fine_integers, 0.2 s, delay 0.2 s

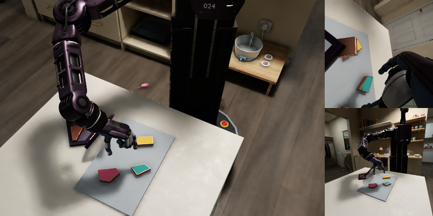R 478 -304 89, 34 9 -93, -24 97 0, 42, tips 13 2 104, 13 77 105, 5 37 62, -9 33 56, -18 33 49. Base. Camera 957 -198 855, -64 2 -77, 3 100 0
47813,-30417,8912,-3368,27598,643,4250,1282,163,10437,1277,7656,10519,534,3690,6218,-864,3346,5553,-1844,3324,4945,0,0,0

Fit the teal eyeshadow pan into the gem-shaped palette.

50404,-26755,6084,-8442,27075,1328,4201,1273,208,10437,1280,7709,10522,535,3690,6187,-874,3410,5479,-1823,3376,4862,-7,-5,2
